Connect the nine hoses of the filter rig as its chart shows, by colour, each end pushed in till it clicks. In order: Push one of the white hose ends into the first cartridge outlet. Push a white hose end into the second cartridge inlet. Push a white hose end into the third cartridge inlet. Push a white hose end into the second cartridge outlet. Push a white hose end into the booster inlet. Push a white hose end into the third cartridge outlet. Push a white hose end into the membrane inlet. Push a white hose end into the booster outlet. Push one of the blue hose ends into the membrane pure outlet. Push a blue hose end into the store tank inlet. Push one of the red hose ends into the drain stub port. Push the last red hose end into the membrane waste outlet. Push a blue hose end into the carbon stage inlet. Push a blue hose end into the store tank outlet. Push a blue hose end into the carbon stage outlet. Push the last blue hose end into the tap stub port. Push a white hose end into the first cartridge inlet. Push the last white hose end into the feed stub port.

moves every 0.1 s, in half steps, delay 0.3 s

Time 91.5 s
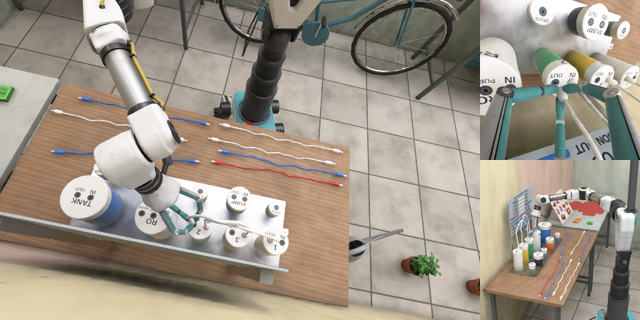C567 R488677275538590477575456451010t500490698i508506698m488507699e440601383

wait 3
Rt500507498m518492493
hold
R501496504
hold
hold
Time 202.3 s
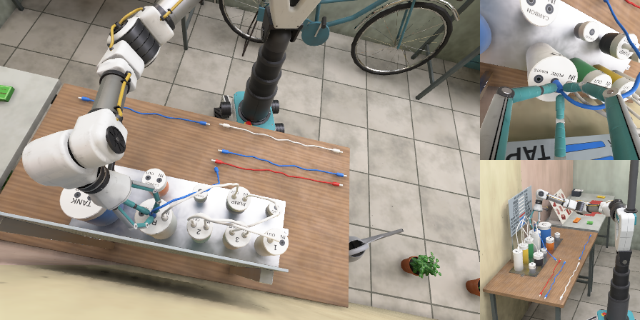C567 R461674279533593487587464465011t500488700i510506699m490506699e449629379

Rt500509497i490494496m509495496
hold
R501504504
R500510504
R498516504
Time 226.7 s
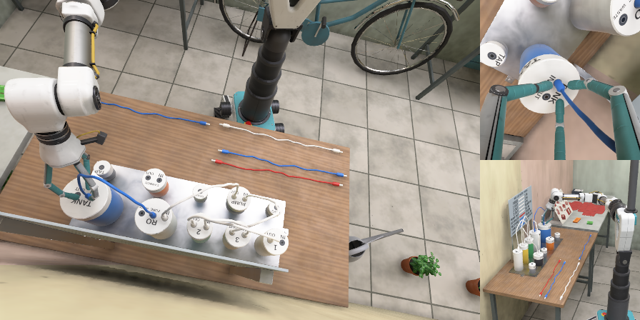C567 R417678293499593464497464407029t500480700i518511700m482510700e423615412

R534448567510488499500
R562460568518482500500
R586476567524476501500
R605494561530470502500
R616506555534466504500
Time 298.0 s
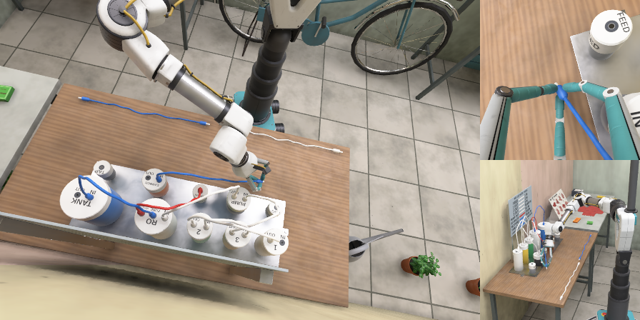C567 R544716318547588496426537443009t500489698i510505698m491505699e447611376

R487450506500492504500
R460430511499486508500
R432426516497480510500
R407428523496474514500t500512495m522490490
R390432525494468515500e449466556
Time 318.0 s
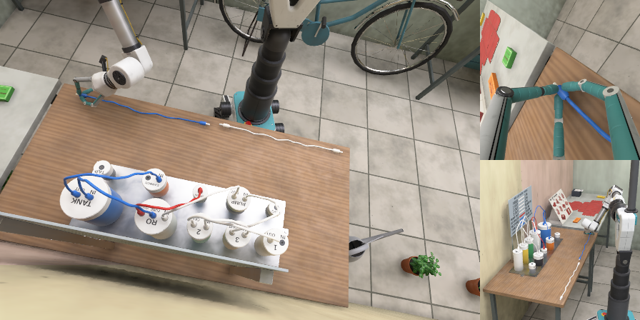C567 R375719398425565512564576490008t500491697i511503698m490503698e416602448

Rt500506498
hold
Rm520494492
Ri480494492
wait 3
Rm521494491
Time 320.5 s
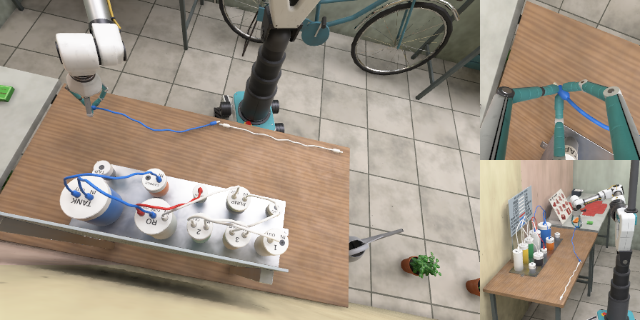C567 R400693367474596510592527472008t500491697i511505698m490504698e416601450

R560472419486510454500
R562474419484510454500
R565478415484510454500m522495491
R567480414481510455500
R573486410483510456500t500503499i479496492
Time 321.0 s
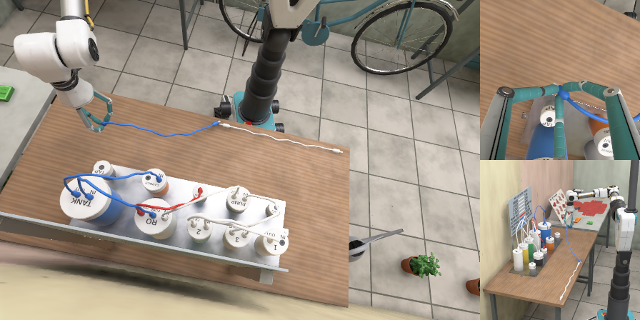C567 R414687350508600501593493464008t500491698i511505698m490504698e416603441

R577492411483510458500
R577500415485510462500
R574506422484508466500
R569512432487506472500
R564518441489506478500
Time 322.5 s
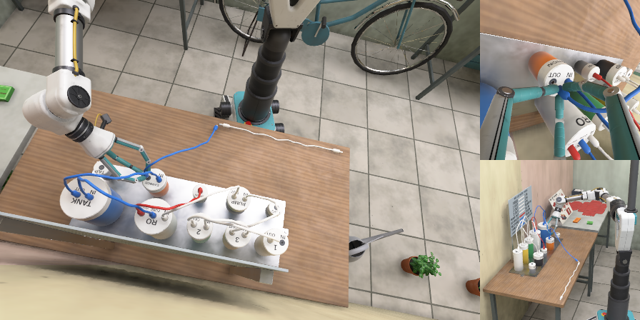C567 R449692312554581479571442461008t500491698i511504698m490505698e420607417

hold
hold
R501496504
hold
hold
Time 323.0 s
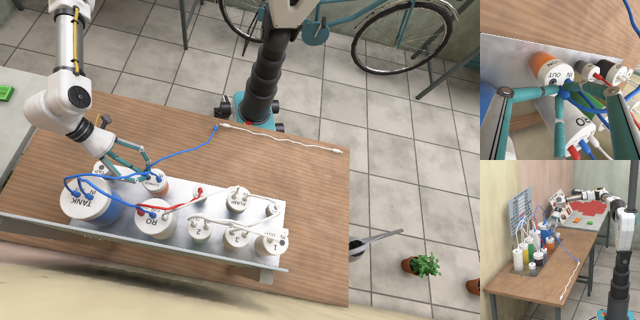C567 R449692312554581479571442461009t500491697i511505698m490505698e420607417

R503496504
R503498504
R503500504494500497500i478497492
R501504504491500495500
R501506504
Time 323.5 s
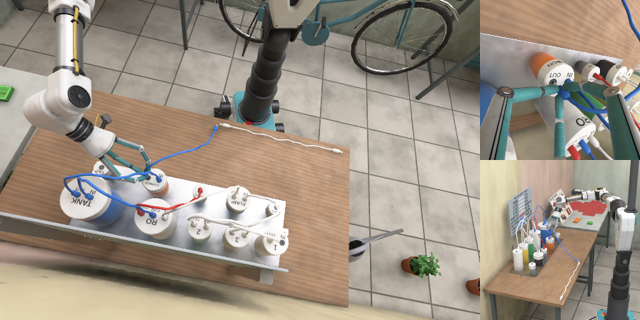C567 R449692313554581479571442461009t500491697i511505698m490505698e420607417

hold
R502504502498500498500
R502504502
R502504502
R504504502
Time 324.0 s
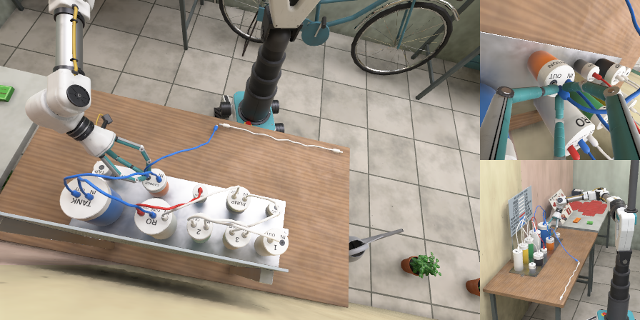C567 R449693313556579476570439463009t500491697i511505698m490504698e420607418

R504502502
hold
hold
hold
R501502504
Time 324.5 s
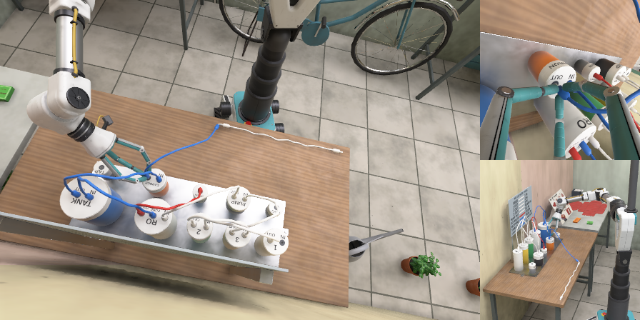C567 R449694313557579475570438463009t500491697i511505698m490505698e420607418

R501506504t500504499i473495489m527492488
R500510504m527491487
R500512504m526492488
R500514504i474495490
hold
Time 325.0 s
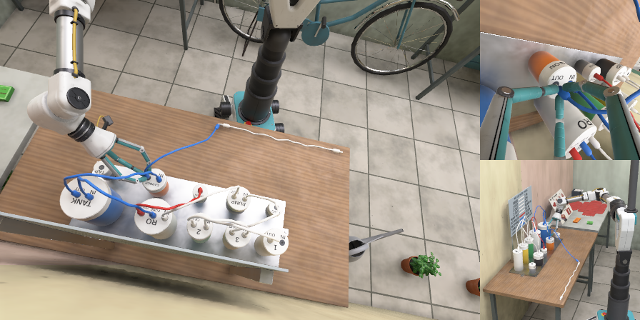C567 R449695313557578475570438463008t500492697i511505698m490505698e420607418

R502510502
R501504504
R504500502
R506494503i481495493m520494492
Rt500501500i493499498m507498498
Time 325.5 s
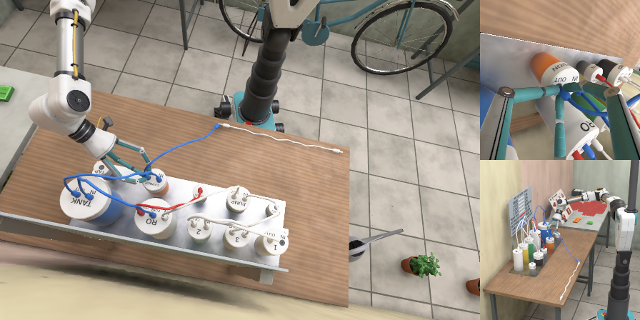C567 R449696313557578475569438464008t500493697i511506698m490505698e420608417

Rt500499500i500501500m500501500
Rt500499500i501501500m499501500
Rt500498500i501501500m499501500
Rt500497500i501501500m499501500
hold
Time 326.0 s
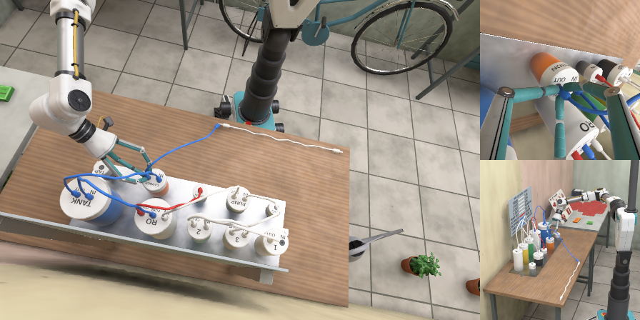C567 R449696313557579475570438463010t500492697i512506698m489506698e420608418

Rt500499500
R504494502500500502500
R506488501503496510500i499500500
R508480499507494521500
R512474497510492529500
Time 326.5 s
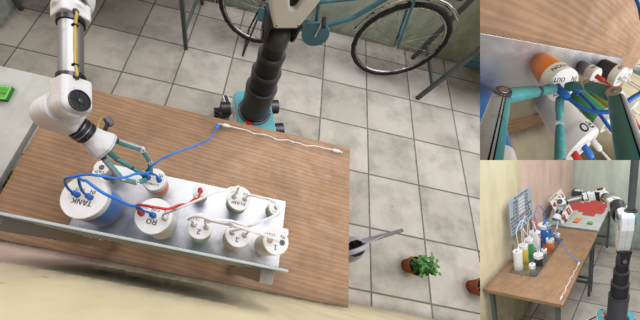C567 R449696313557579475570438463015t500489697i513507698m487507699e420608418

R515472496510490533500
R514472498510490535500
R512472497508490533500
R510480497507494525500
hold
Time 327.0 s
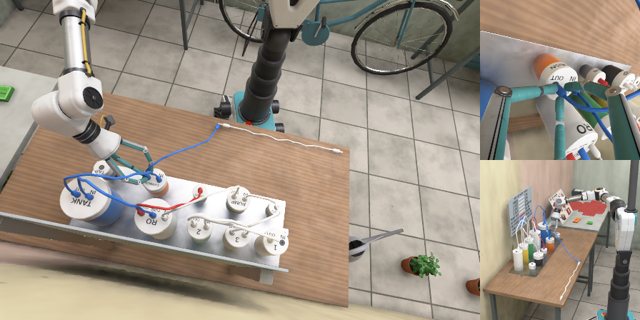C567 R450694313547587481579450464015t500489697i513507698m487507699e421607416

hold
Rt500495502i500500501m501500501
Ri498499501m502499501
Ri497499501m503499501
Ri496498500m504498500
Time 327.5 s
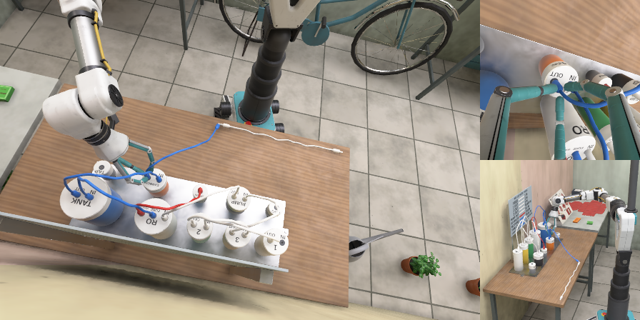C567 R450691312533593487587464465015t500489697i513507698m487507699e422606413

Ri496498500m504497500
Ri496498500m504497500
Ri496498500m504497500
Ri499499499m501499499
Rt500506499i493496497m508496497
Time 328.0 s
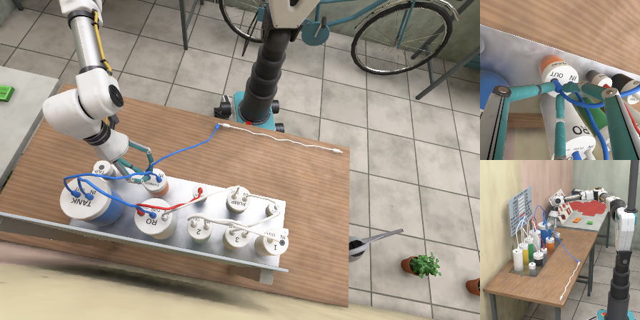C567 R450691312533594487587465465012t500484699i509505699m491505699e422606413

Rt500512496i485492493m515492493
Rt500517493i477488489m522488489
Rt500513495i481490491m519490491
Rt500504499i488494495m512494495
R500502504t500501501i491496497m509496497
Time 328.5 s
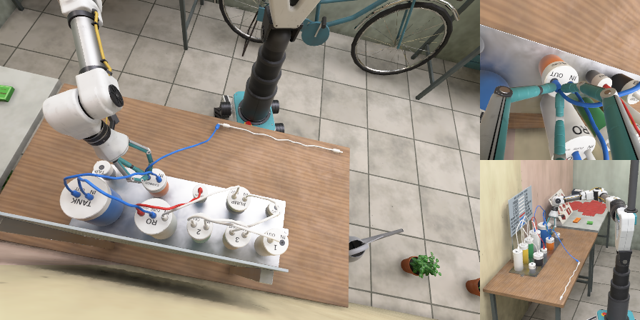C567 R450691312533593487587465465007t500487699i508504699m493503699e422606413

R498508504
R495514505
R495518505
R497522506
R495526505
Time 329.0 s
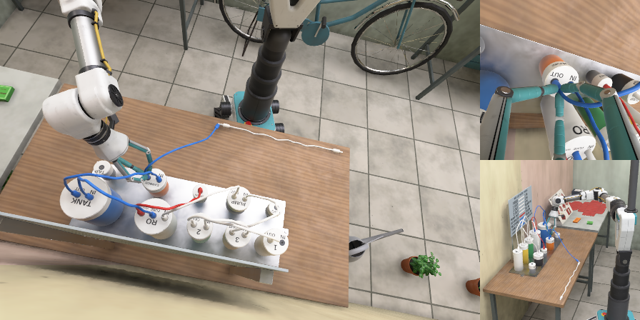C567 R450691312533593487587464465005t500490698i508504699m493503699e422606413

R495528505
R495528505
R497528506
hold
hold
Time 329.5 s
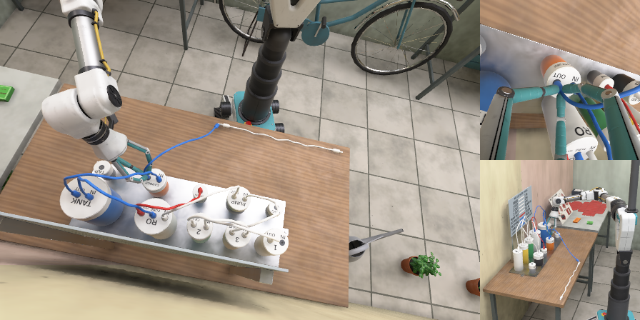C567 R449692312533593486587464466005t500492697i508506699m493506699e422607413

hold
R501526506
hold
hold
R501528508
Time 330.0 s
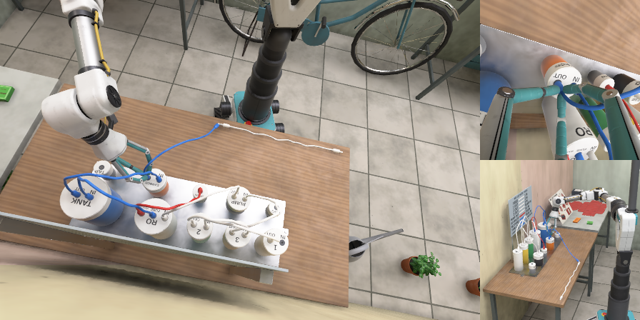C567 R449692312534593486587464466006t500493697i508508699m493507699e422607413

hold
R499528508
hold
hold
R501504504
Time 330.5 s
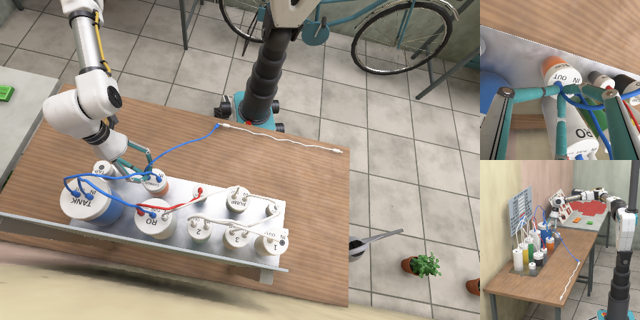C567 R449693313533593486587464466006t500493697i508508699m493507699e422607413

R502490502
R502488502t500496501i495494498m505494498
Rt500492501i504500499m496500499
Rt500489502i509504500m490504500
R501492506i510505500m489505500
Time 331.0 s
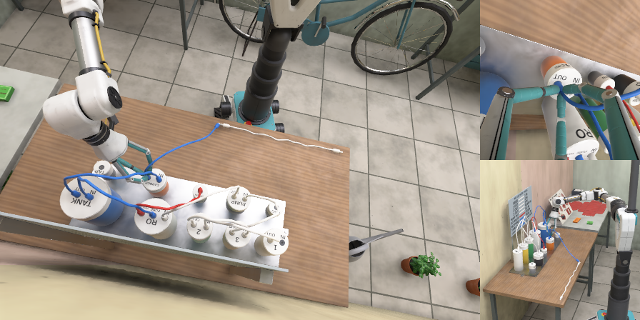C567 R449693313533593486587464465006t500492697i507507699m493506699e422607413

Rt500495501
Ri503501500m497502500
hold
Rm501500500
hold
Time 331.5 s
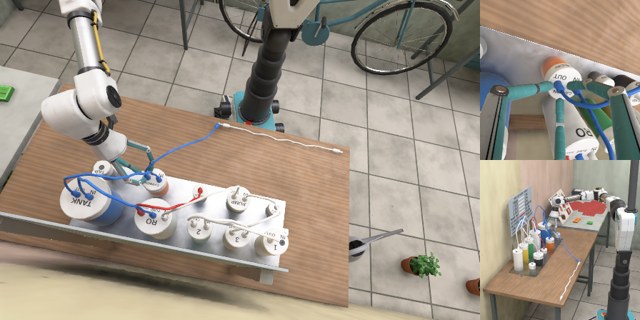C567 R449692313533593487587464465028t500480699i517511699m482510699e422607413

hold
R493488505t500499500m499500500
R483476510
R470462514
R463452520
R464442532500506502500
R472436547501514506500
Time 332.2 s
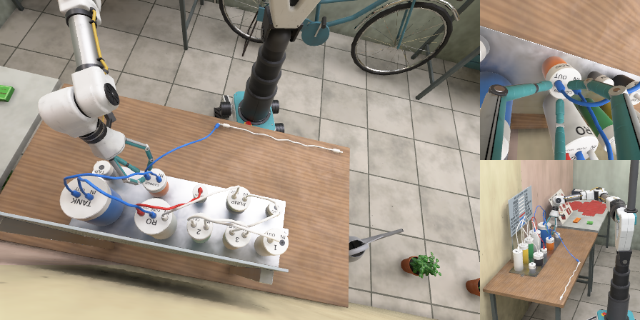C567 R447690314533594487587465465030t500479700i518510699m482511699e421606414

R500436568503526510500
R532444583504534515500
R560458588508540517500
R572470583508544517500
R577480578510544517500
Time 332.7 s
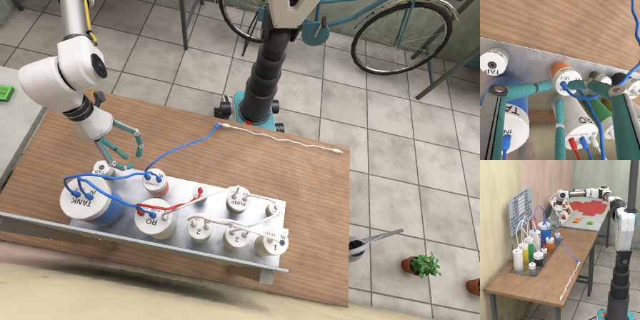C567 R442679322528595485584468457030t500478700i518510699m481511699e418604423

R578486572510544515500e495504524
R579490566512544516500e497504506
R579494562512546516500e501504488
R578500558514546514500e503500474
R578504554514546514500e505500460
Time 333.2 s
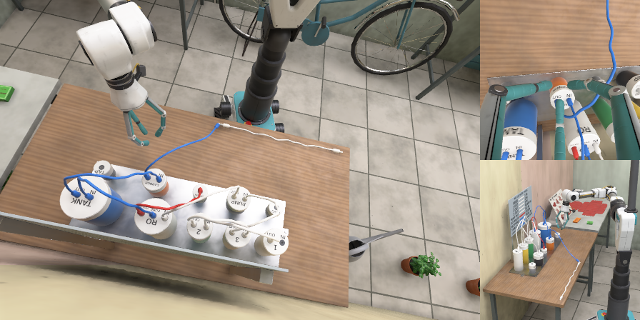C567 R455674338511598484571481432030t500478700i518510699m481511699e416603436

R577508550515544512500
R579512546517544512500
R577516542517544512500
R580522538517544510500
R578526534519546510500e522502418
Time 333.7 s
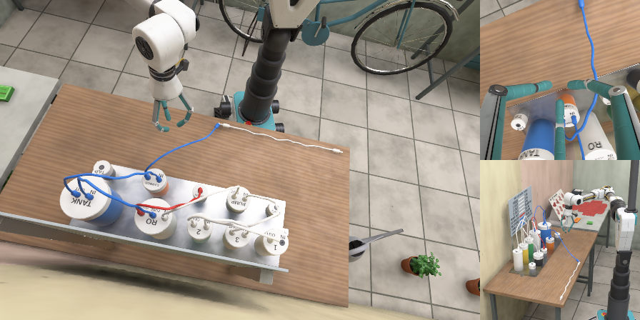C567 R469675349498600492547494412030t500479700i518510699m481511699e417604430

R579532532519546508500
R579536530519546508500
R579540532519544506500
R579544532520544504500
R579550532520544504500
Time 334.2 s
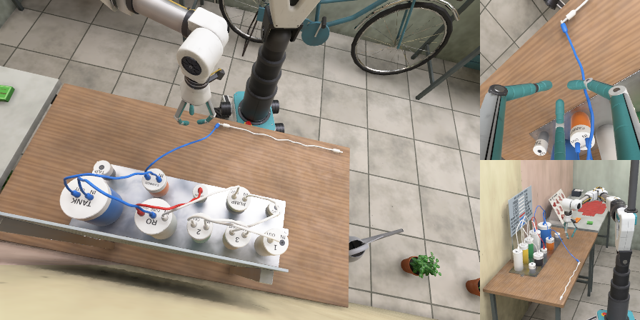C567 R485681357490599507516508402030t500479700i518510699m481511699e422605413

R576558534520544502500
R576568536520544502500
R570576539518544500500e531530458
R564584540518540498500e524532469
R544584538514532498500e514528484
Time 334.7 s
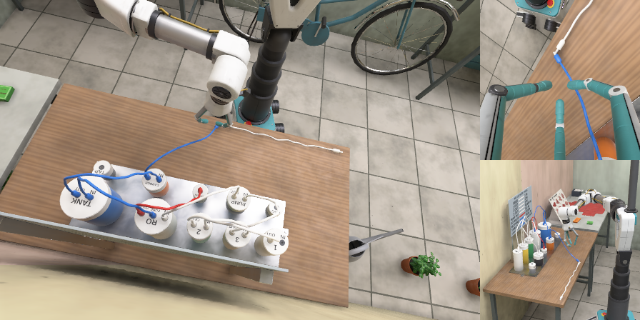C567 R499690363491597522488521403030t500479700i518510699m481511699e430608397

R522580533510524497500e504532500
R503566527e495522511
R491552521e490520519
R490532515
hold
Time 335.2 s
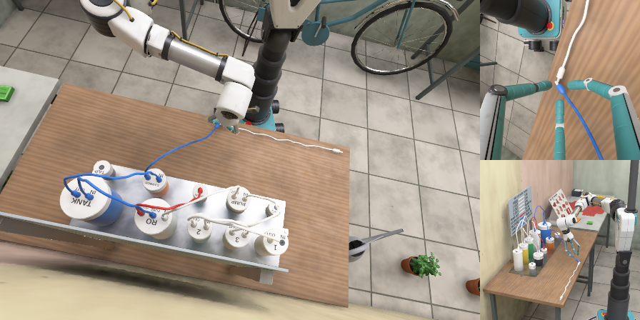C567 R511708372499593536463533413030t500479700i518510699m481511699e435614390

hold
hold
hold
R491506505504508500500
R483516510508514499500
R474528513510520497500
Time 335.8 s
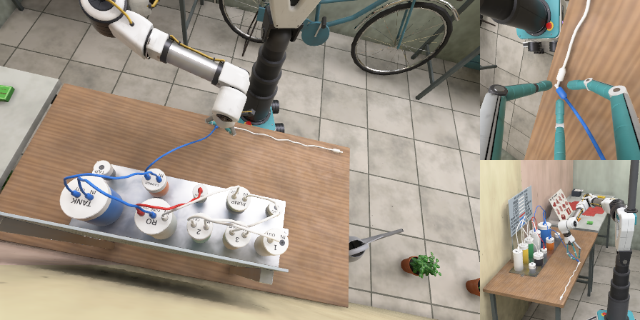C567 R509713374500593536462533414030t500479700i518510699m481511699e434617392

R474532513511522495500
R481534510508516497500
R487530506504510499500
R493526505502504500500
R498520504
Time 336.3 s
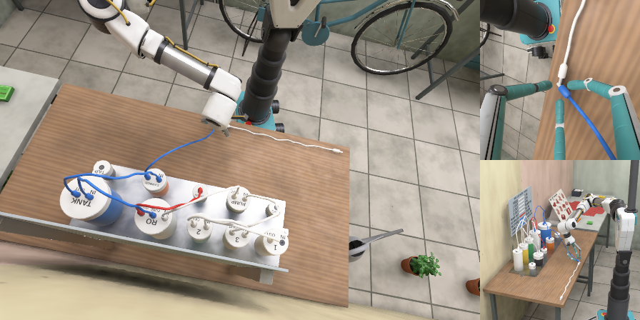C567 R505718376505591541453539420030t500479700i518510699m481511699e432618395

R500512502
hold
hold
hold
R502498502t500506500i496498500m505497500
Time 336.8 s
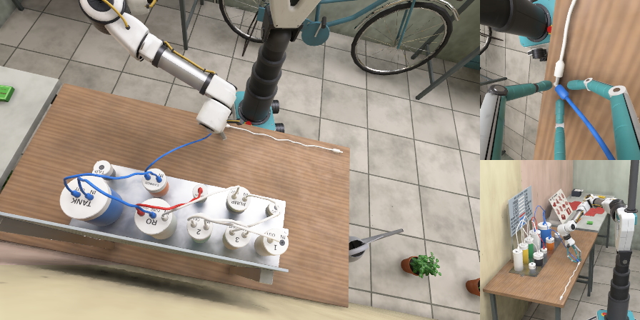C567 R504723376507590542451540422030t500479700i518510699m481511699e432619396

Rt500510500m509495500
Rt500505500i496498500m504498500
Rt500505500i496498500m504498500
Rt500502500i496498500m502499500
Rt500501500i500500501m501500500
Rt500506498i492495497m509495497
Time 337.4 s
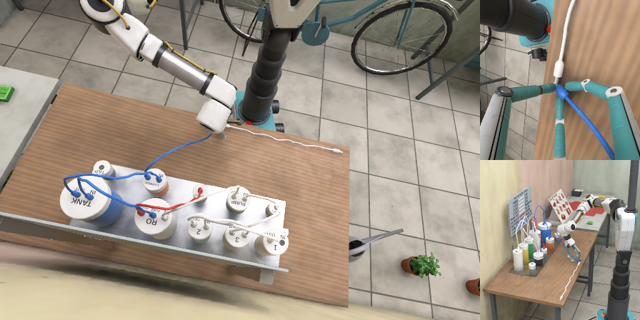C567 R504723376507590542451540422017t500486700i514508699m488507699e432620396

Rt500512495i484491493m516491493
R502496502t500515494i481489491m519489491
R502492502t500513495i483491493m517491493
R502486502t500514494i480489491m520489491
R502478502i479489491
